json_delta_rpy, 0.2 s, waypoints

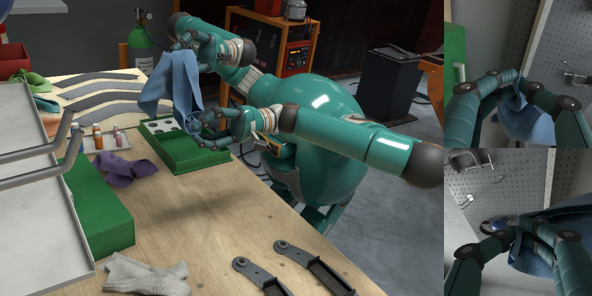R 569 41 425, 97 18 17, 16 4 -99, 0, tips 0 -6 144, 12 7 145, -12 8 146. L 580 145 293, 98 -20 3, 1 20 98, 0, tips 0 6 143, 12 -9 146, -12 -9 145. Base. Camera 978 697 654, -56 -66 -51, -79 61 7

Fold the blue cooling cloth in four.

{"right": {"position": {"x": 0.2, "y": -0.2, "z": 0.7}, "rotation": {"roll": -8.3, "pitch": -1.3, "yaw": -1.5}, "thumb": {"thumb_x": 0.0, "thumb_y": 7.9, "thumb_z": -3.5}, "index": {"index_x": 0.0, "index_y": -6.4, "index_z": -2.7}, "middle": {"middle_x": 0.0, "middle_y": -6.6, "middle_z": -2.9}}, "left": {"position": {"x": -1.0, "y": -1.0, "z": -3.6}, "rotation": {"roll": -1.3, "pitch": 2.8, "yaw": -1.8}, "thumb": {"thumb_x": 0.0, "thumb_y": -8.3, "thumb_z": -4.0}, "index": {"index_x": 0.0, "index_y": 7.1, "index_z": -2.9}, "middle": {"middle_x": 0.0, "middle_y": 5.6, "middle_z": -1.7}}}
